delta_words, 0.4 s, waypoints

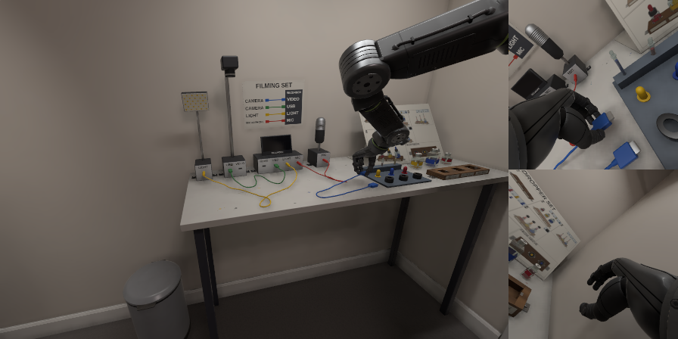R 998 198 752, 14 69 71, -2 -71 70, 30, tips 12 18 104, 20 61 105, 5 61 105, -8 33 56, -18 33 50. L 411 299 770, 0 100 0, 39 0 -92, 15, tips 13 -25 104, 21 -53 105, 4 -53 105, -9 -35 47, -18 -35 43. Base. Camera 1164, -1 33 94, 100 4 0

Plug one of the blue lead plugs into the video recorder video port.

R right 0t500500500i500500500m500500500r500500500l500500500 L left 8 up 75 near 10 tipaway 0 close 15t502479492i498511496m500511496r500500500l500500500 B500500500
